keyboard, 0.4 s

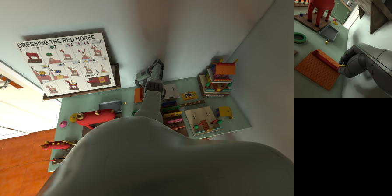R -53 825 600, -8 100 0, -100 -8 -5, 8, tips 20 43 149, 30 71 150, 8 69 150, -13 51 68. Base. Head -19 60. Camera 910, 0 87 49, 100 0 0

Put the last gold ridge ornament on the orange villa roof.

> r3 z7 middle 0 1 0 ring 0 -2 8
